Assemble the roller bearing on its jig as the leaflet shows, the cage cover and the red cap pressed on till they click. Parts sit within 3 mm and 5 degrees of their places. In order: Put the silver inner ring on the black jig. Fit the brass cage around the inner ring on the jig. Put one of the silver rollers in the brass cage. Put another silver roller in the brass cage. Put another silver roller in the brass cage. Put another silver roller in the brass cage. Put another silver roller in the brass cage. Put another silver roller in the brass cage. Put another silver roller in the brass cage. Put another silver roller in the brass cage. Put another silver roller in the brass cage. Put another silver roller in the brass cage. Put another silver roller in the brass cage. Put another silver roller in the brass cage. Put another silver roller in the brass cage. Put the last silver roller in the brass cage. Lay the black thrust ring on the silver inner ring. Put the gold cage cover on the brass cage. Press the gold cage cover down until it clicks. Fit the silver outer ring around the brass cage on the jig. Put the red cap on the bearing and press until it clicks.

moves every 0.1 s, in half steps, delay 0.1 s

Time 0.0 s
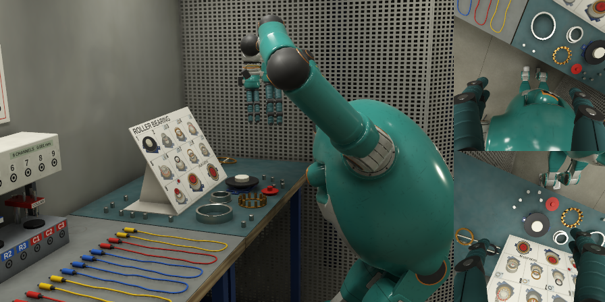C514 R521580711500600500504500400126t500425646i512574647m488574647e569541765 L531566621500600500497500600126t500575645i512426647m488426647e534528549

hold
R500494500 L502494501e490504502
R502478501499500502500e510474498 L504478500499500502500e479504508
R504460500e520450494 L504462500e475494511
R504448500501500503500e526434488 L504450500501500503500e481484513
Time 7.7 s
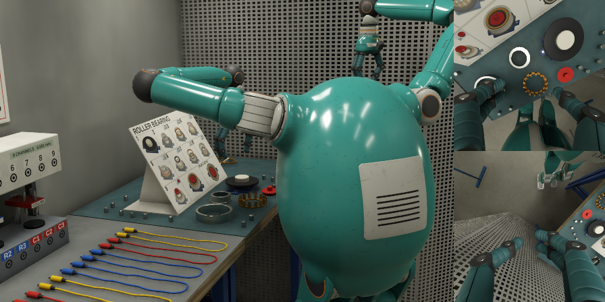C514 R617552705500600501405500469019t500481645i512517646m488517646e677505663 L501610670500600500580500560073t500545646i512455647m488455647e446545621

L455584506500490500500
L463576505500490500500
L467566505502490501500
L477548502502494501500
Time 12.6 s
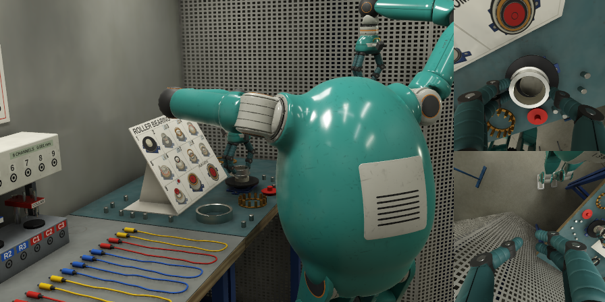C514 R616552705500600501405500469019t500481645i512517646m488517646e677505662 L509625703500600500575500566058t500539645i512463647m488464647e461559646

hold
hold
L507504499
L512508499
L510508498
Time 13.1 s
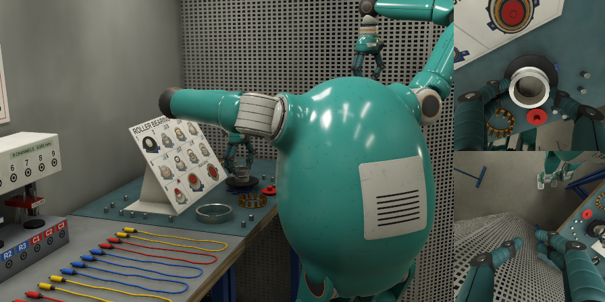C514 R616552705500600501405500469019t500481645i512517646m488517646e677505663 L510626703500600501575500566058t500539645i512463647m488464647e461559646

L503508499
L500508500
L500508500498500499500
L500510500
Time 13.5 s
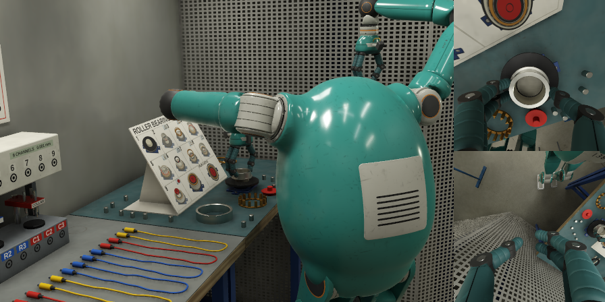C514 R616552705500600501405500469019t500481645i512517646m488517646e677505663 L511628703500600500575500566058t500539645i512463647m488464647e462560647

L500514500
L498514499
L498510499
L500504500
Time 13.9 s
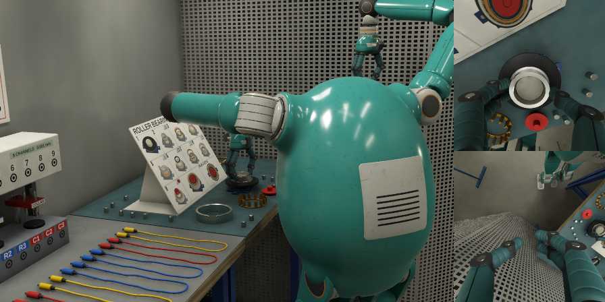C514 R617552705500600501405500469019t500481645i512517646m488517646e677505662 L511631703500600500575500566058t500539645i512464647m488464647e462562647

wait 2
Lt500493499i500505499m500505499
Lt500500501i500501500m500501500
Lt500501500i500498500m500499500
Lt500502500i500497500m500497500
Lt500503499i500496500m500496500
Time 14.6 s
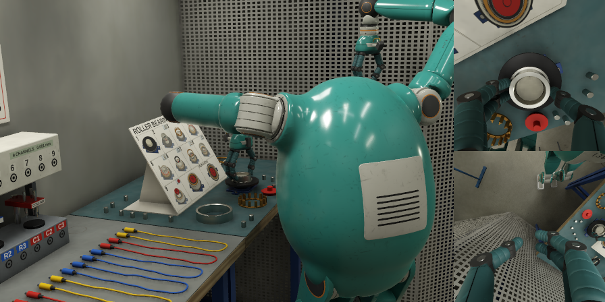C514 R617552705500600501405500469019t500481645i512517646m488517646e677505663 L511631703500600500575500566063t500542646i512461647m488462647e462562647

Lt500507500i500492500m500492500
Lt500505500i500494500
hold
hold
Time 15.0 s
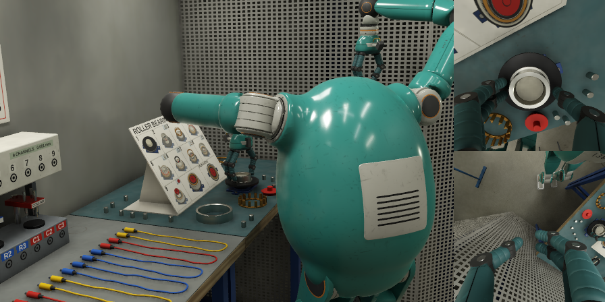C514 R617552705500600501405500469019t500481645i512517646m488517646e677505663 L511631703500600500575500566075t500547646i512455647m488455647e462562647

L501498498
hold
hold
hold
L500482500
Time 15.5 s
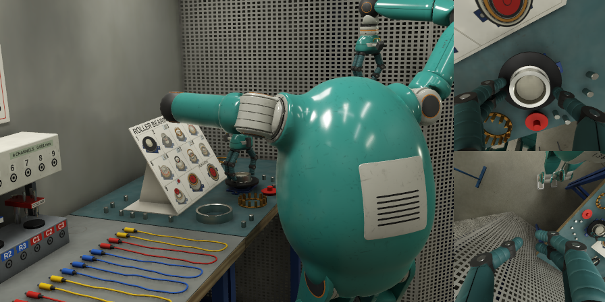C514 R617552705500600501405500469019t500481645i512517646m488517646e677505663 L511631702500600500575500566075t500547646i512455647m488455647e462562647

L502466496501498503500t500504500i500495500m500495500
L506468478501488503500t500513500i500487500m500487500
L509482456500476500500t500514500i500486500m500486500
L514496436501470498500
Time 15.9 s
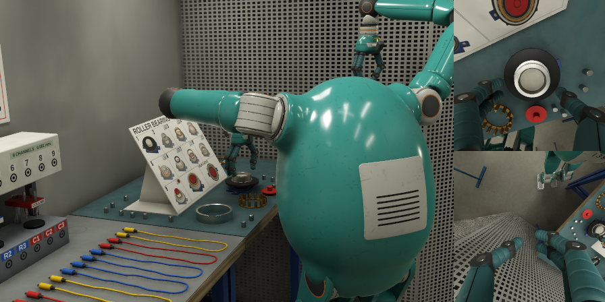C514 R617552705500600501405500469019t500481645i512517646m488517646e677505663 L512625697499600500569500573096t500557646i512444647m488444647e460558644

L518506424500468500500m500496499
L518512418500468500500
L519514416498470499500e481498476
L518514423498470499500
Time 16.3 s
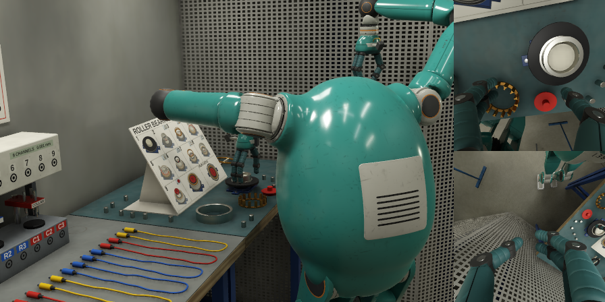C514 R617552705500600501405500469019t500481645i512517646m488517646e677505663 L516627680499600501549500587104t500561646i512440647m488440646e455558638

L518512429500468500500
L515514439500468500500
L512514450498472499500
L508514464498482499500
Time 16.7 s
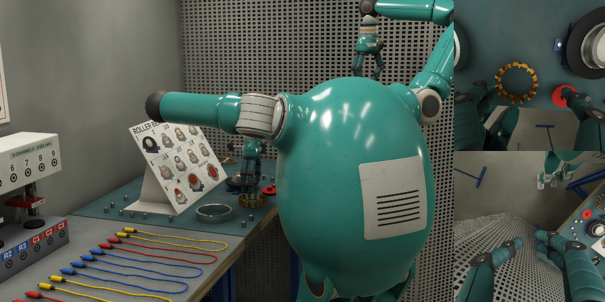C514 R617552705500600501405500469019t500481645i512517646m488517646e677505663 L519630665499600500527500596104t500561646i512440647m488440646e452560635

L504514478
L503508488
hold
hold
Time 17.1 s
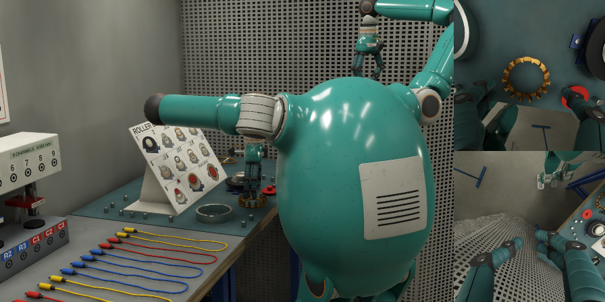C514 R617552705500600501405500469019t500481645i512517646m488517646e677505663 L520631663499600500525500597104t500561646i512440647m488440646e452561635

hold
L494508499
L487516499500502500500
L490524498
L496528498
